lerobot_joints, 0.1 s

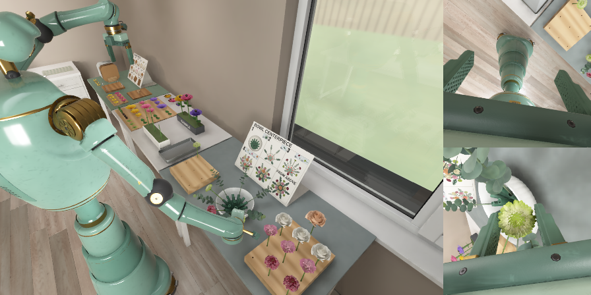R joints -1 37 50 28 102 -76 5, 255 -649 947, 72 14 -68, -67 -13 -73, 46. L joints 123 11 -104 64 163 -121 93, 485 68 1493, 0 0 -100, 0 -100 0, 110. Torso joints 605. Base. Camera -317 -873 1816, 70 37 -61, 44 -90 -3
{"right_j1.pos": -0.5, "right_j2.pos": 37.2, "right_j3.pos": 50.1, "right_j4.pos": 28.4, "right_j5.pos": 101.9, "right_j6.pos": -76.3, "right_j7.pos": 4.6, "right_grip.pos": 42, "left_j1.pos": 122.5, "left_j2.pos": 11.2, "left_j3.pos": -103.6, "left_j4.pos": 64.2, "left_j5.pos": 163.0, "left_j6.pos": -121.4, "left_j7.pos": 93.1, "left_grip.pos": 100, "t1.pos": 605.2, "forward.pos": 0.0, "left.pos": 0.0, "turn_left.pos": 0.0}

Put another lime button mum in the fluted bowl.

{"right_j1.pos": -0.7, "right_j2.pos": 37.0, "right_j3.pos": 50.1, "right_j4.pos": 28.7, "right_j5.pos": 101.8, "right_j6.pos": -76.3, "right_j7.pos": 4.7, "right_grip.pos": 67, "left_j1.pos": 122.5, "left_j2.pos": 11.2, "left_j3.pos": -103.6, "left_j4.pos": 64.2, "left_j5.pos": 163.0, "left_j6.pos": -121.4, "left_j7.pos": 93.1, "left_grip.pos": 100, "t1.pos": 605.2, "forward.pos": 0.0, "left.pos": 0.2, "turn_left.pos": 0.0}
